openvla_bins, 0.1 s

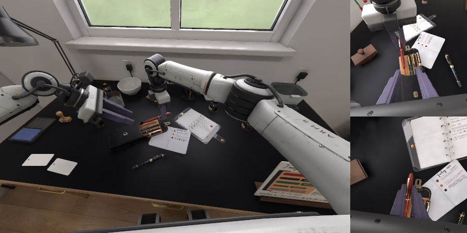R -61 -5 596, 3 66 75, 40 68 -62, 14. L -193 3 492, 59 35 73, 36 70 -62, 40. Base. Camera 484, 0 -67 -74

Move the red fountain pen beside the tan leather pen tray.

127 131 133 129 130 126 0 115 129 115 126 125 132 160 128 128 128
